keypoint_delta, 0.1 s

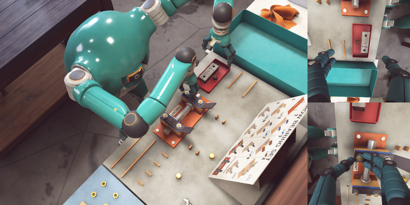R 19 1103 681, -1 100 1, 83 1 -56, 19, tips 0 -19 146, 12 18 147, -12 17 146. L 158 1034 806, 0 100 0, -74 0 67, 115, tips 0 66 145, 12 -65 146, -12 -65 147. Base. Camera 1209, -9 86 49, 99 11 0

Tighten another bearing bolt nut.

R498501500490500480513500517t500500500i500500499m500500500 L500500500497500503503500497t500500500i500500500m500500500
